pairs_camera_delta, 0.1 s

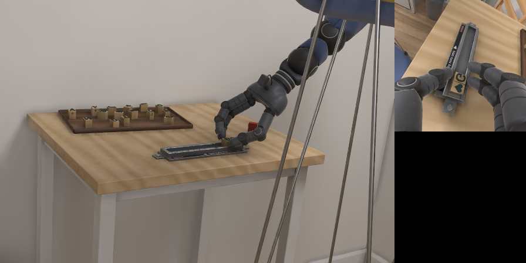R 80 9 1478, -71 69 -14, -63 -53 57, 26, tips 0 -25 176, 15 22 177, -15 25 178. Base. Camera 1273, 9 -95 -29

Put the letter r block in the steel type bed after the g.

position x=-6 y=-20 z=-2 rotation rx=+0.3 ry=+1.1 rz=+0.1 grip=+1 thumb thumb_x=+0 thumb_y=+0 thumb_z=+0 index index_x=+0 index_y=+2 index_z=+0 middle middle_x=+0 middle_y=+0 middle_z=+0 | base forward=+0 left=+0 turn_left=+0.0
